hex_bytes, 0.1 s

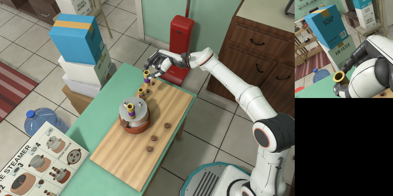R -41 826 618, -76 55 -35, -42 0 91, 12, tips 21 42 176, 22 89 178, 9 63 90, -14 59 81, -31 59 73. Camera 1090, -5 87 50, 100 5 0

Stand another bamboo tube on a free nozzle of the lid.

8FB78D86B87C8097BCFFF8008008008008008008008008007F58147FE800800800
